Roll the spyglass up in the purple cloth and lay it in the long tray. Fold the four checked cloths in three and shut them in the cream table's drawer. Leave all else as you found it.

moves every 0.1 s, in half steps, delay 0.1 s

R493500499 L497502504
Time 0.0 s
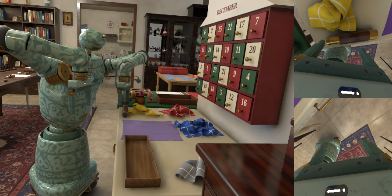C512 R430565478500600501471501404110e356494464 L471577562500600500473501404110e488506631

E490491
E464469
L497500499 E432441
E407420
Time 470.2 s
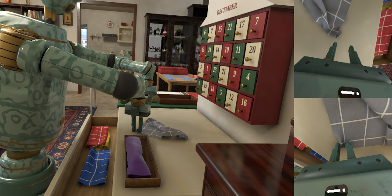C512 R494590483501600500594499466020e479523412 L502577531498599489403500523038e442515580

R494504499500500502490
R496504499500500500495
R496504499500498500495
hold
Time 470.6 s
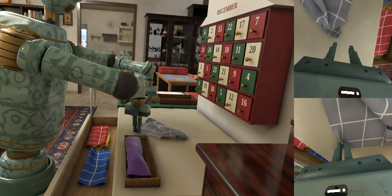C512 R494590483501600499594499467004e479523412 L502577531498599489403500523038e442514580

hold
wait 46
R494498497502500500500
R493490493504500501500
R491476489504502501500
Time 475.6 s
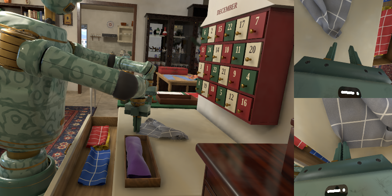C512 R494589483501600500594499467004e480523411 L502577531498599489403500523038e442515580

R490464485506500499500
R486460482506500499500
R485462478506498499500
R483464476506498499500
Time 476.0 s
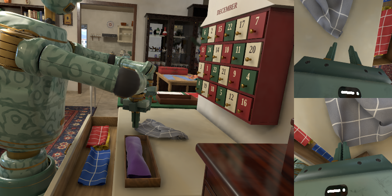C512 R492582479502600505594500467004e481519404 L502577531498599489403500523038e442514580

R481466475506498497500
R479468473506498497500
R478470469506498499500
R474472466506498499500
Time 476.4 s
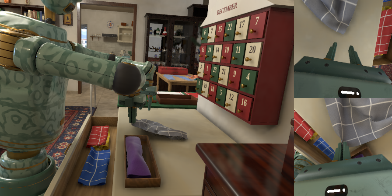C512 R488574473504599510595499469004e482515395 L502577531498599489403500523038e442514580

R472474466506498499500
R472476466506498499500
R472480466506498499500
R477488473
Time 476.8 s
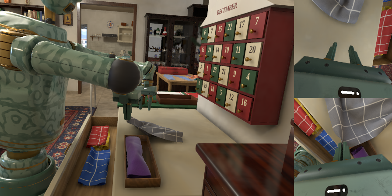C512 R483569466505599515595499470004e480513385 L502577531498599489403500523038e442514580

R484494482502500500500
R491498491502500500500
R494500497
hold
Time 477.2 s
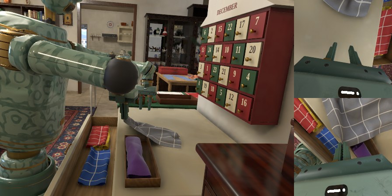C512 R481568463506598517595500470004e480513382 L502577531498599489403500523038e442514580

hold
hold
hold
R496500501
hold
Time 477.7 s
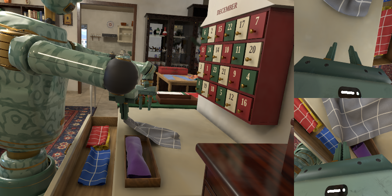C512 R481568463505598517595500470004e480513382 L502577531498599489403500523038e442514580

hold
hold
R498494502498498500500 L494498497498498502500
R499484504498496498500 L492496497492496501500
R503468506496494498500 L490494497486494502500
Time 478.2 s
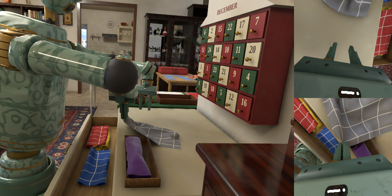C512 R481567464505599516596499471004e480511383 L502576531497599488403500523038e441515580

R507454507494492497500 L487494494479492503500
R509446509494490497500 L485492492475490503500
R509444509495488495500 L485490492473490503500
R509444509493488495500 L483490492473488505500
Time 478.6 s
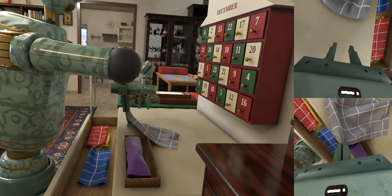C512 R483558465506599513597497477004e481502386 L500575529496596473401501516038e436516584

R509444509493488495500 L483490490473488505500
R509444507495488495500 L483490490473490503500
R507446507494490497500 L485490490474492501500
R509446507494490497500 L483490488474492501500
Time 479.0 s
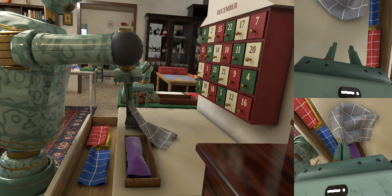C512 R485547467509599509599493485004e481495389 L497573528497590457400501509038e432517587

R509446507494490497500 L484490486474490501500
R507446507495490495500 L484490484474490501500
R507446505495490495500 L484488482472492500500
R507446505496490498500 L484488482472492500500
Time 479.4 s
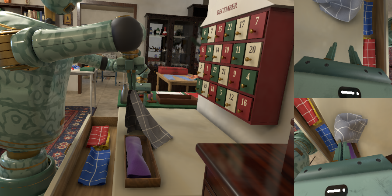C512 R488535468511599506599490493004e480483393 L494570524500579439400501502038e425520590

R507444505496490498500e498488516 L484488482474490501500
R508444503497490496500e498488518 L486488480474490501500
R506444503497490496500e496484516 L487486478472492498500
R506442501497490496500e496484518 L487486476472494498500
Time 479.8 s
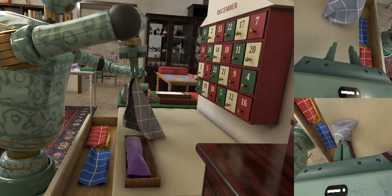C512 R490523469513599504599487501004e478476395 L492567520504565424400500495038e419523592

R504440501497490494500 L487486476472494498500
R504440501497492494500 L487484474472494496500
R504446501497492496500 L487486474474494497500
R502460500499494496500 L490490481480496497500
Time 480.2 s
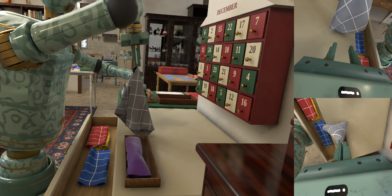C512 R492510469516599502598484508004e475468397 L490564515508549413400501491038e415526592

R500474500498496498500 L494494487488496498500e520516488
R498486500500498498500 L495496493494498499500
hold
hold
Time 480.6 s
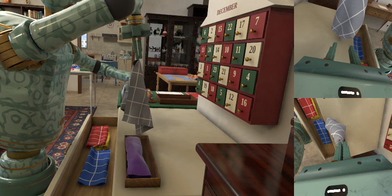C512 R492505469517598502598483511004e474466398 L489563513510542410401500489038e415526592

hold
hold
hold
hold
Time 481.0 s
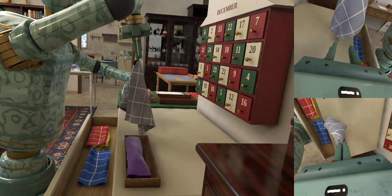C512 R492505469517598502598482511004e474466398 L489563513510542410401500489038e415526592

hold
hold
hold
hold
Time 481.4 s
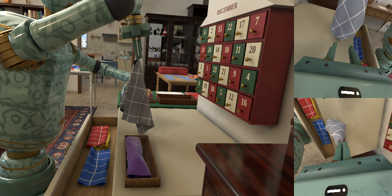C512 R492505469517598502598482511004e474466398 L489563513510542410401500489038e415526592

hold
hold
hold
hold
